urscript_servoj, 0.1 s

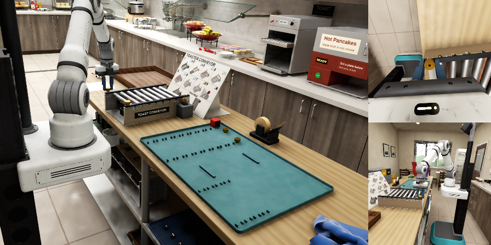R joints -59 36 95 0 48 -34, 354 489 130, 1 1 -100, 100 5 1, 26. Torso joints 582. Base. Camera -152 -1054 635, 50 77 -39, 85 -52 6
servoj([-1.0298, 0.6345, 1.6655, -0.0027, 0.8343, -0.5908])
rq_move(194)
set_torso([0.582])
set_base([0.000, 0.000, 0.0000])

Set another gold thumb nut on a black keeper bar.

servoj([-1.0289, 0.6376, 1.6671, 0.0039, 0.8334, -0.0289])
rq_move(255)
set_base([0.000, 0.000, 0.0002])
